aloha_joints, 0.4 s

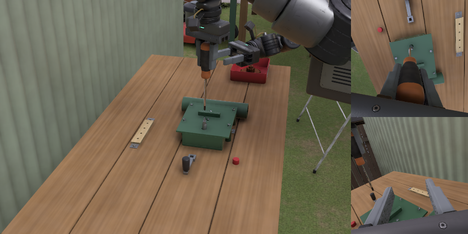R joints 62 53 -112 110 30 14 -120, 501 -123 191, 40 91 0, 91 -40 0, 54. L joints 118 15 -109 121 -65 16 98, 429 98 269, 1 -2 -100, 99 -12 1, 29. Torso joints 802. Base. Camera -109 1059 721, 48 -72 -49, -83 -55 -1
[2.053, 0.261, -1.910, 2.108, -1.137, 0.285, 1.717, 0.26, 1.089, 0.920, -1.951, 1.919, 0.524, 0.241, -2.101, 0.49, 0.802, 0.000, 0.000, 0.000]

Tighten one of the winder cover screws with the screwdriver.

[1.987, 0.013, -1.839, 1.941, -1.154, 0.268, 2.261, 0.00, 1.088, 0.920, -1.951, 1.919, 0.524, 0.241, -2.101, 0.49, 0.803, 0.000, 0.000, 0.000]
